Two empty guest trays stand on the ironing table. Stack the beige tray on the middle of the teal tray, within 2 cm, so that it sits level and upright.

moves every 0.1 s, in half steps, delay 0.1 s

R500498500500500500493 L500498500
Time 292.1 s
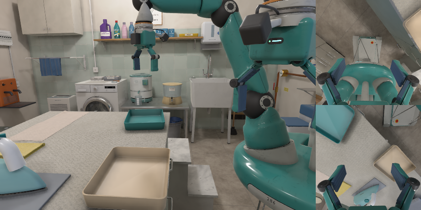C513 R490516432500600500563500423096e562468438 L544527320500600500437500577096e616470320

R507504486500496500500
R516514462502488502487
R524524435503480503500
R531534417503474503492
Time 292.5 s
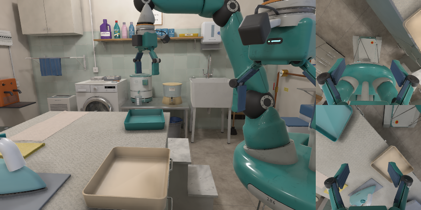C513 R493519424499600501569502428083e564467438 L544527320500600500437500577096e616471320

R533542409503472503500
R534546406500472502492
R534548406500470502500
R532550407501470504492
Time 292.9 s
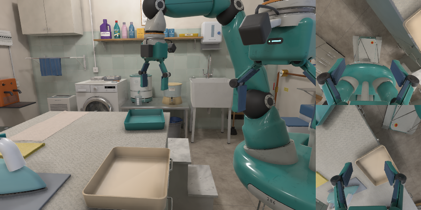C513 R500529404496600503583505444070e565466437 L544527320500600500437500577096e616471320

R531556409501470504500
R529560411501470504492
R526564414501472504500
R523570419499472504493
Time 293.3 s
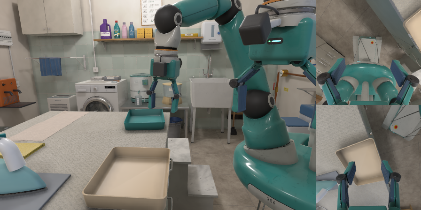C513 R507544383491600504594509466055e561467432 L544527320500600500437500577096e616471320

R520578426499470504500
R516586433499470504492
R509580449498474502500
R505568466498480502500
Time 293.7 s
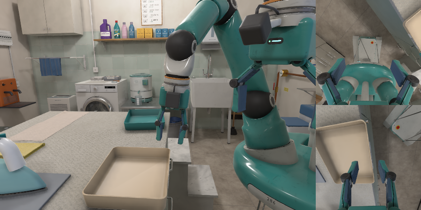C513 R509560371489599502598511484043e553469422 L544527320500600500437500577096e616471320

R502542483498486502500
R501516494
hold
hold
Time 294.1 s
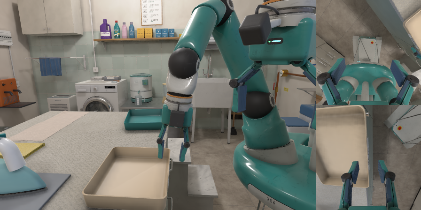C513 R510566369488599501599512490043e550470419 L544527320500600500437500577096e616471320

hold
hold
hold
R500496502
